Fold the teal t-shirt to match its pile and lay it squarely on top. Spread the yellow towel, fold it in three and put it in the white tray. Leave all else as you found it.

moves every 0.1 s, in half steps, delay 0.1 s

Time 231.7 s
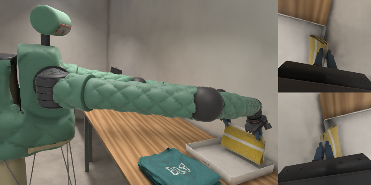C513 R668617508545587522422550463008e551542410 L646617555545587522578450537013e498564581

R486518500 L486518498500500500493
R483524496 L481522496498500500492
R479528492e504520516 L477528493498500500493e502518480
R473530491498500500500 L473530491498500500493
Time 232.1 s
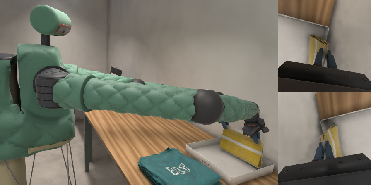C513 R665622508545587521422550463008e551544409 L643622555545587521578450537014e497568584

R471526489498500502500 L470526488498500502493
R470528488 L468528488
R468530488 L470528488
R468528488500500500500 L470528488498498502500
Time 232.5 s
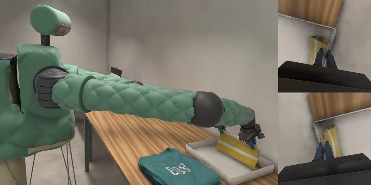C513 R660630505544587521421549462008e550545405 L637629552544587521579451537013e495572589

R470524486 L468526488
R468524488498500502500 L466526488
R466526488 L466528486
R466526486e502518504 L468526486498500502500
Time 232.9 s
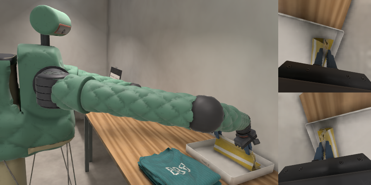C513 R653636502543588520421548462008e549547400 L631636549544588521579452538013e492577593

R468528484500500502500e500516502 L468526488e499518488
R468524488 L466526488
R466526488498500502500 L466526486498500502500
R466528486 L466528486
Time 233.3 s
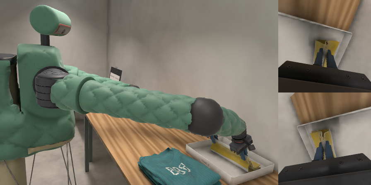C513 R647643499542588520420547462008e547548396 L625643546543588520579453538013e490581596

R468526486 L468526488
R468526488500500502500 L470526488500500502500
R472524489 L472526489
R474524489 L474524489
